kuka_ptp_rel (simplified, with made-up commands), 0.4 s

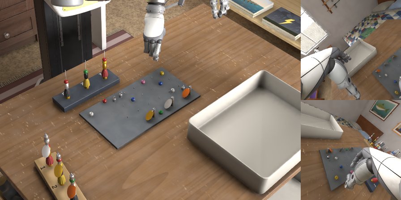R joints 109 29 -86 90 -102 100 -55, 588 26 99, 7 3 -100, 72 -69 3, 12, tips 16 31 122, 18 72 123, 7 47 80, -10 43 71. L joints 99 54 -56 100 77 -98 65, 677 137 323, 0 0 -100, -100 0 0, 104, tips 9 10 133, 25 -112 135, 6 -113 135, -11 -113 131. Torso joints 571. Camera 1686 -809 1203, -58 43 -69, 56 83 5

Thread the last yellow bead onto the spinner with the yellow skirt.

R: PTP_REL {A1 -0.96, A2 -6.24, A3 -6.16, A4 -6.04, A5 2.16, A6 -2.45, A7 7.31}
R: GRIP(11.6)
L: PTP_REL {A1 -0.03, A2 0.05, A3 0.02, A4 0.24, A5 -0.01, A6 -0.03, A7 0.17}
SET_torso({t1 0.8})
